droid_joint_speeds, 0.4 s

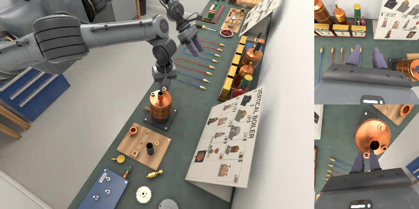R joints 115 -7 -116 77 -67 30 45, 495 71 198, 0 0 -100, -76 -65 0, 20. L joints 123 68 -122 121 -48 -19 -54, 567 309 258, 70 -12 -71, -17 -99 0, 38. Torso joints 524. Base. Camera 701 -378 779, -27 50 -82, 89 45 -2

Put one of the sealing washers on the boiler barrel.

[-0.04, -0.01, -0.02, -0.01, 0.02, -0.03, 0.00, 1.00, 0.00, 0.00, 0.00, 0.00, 0.00, 0.00, 0.00, 0.59, 0.000, 0.000, 0.000, 0.000]
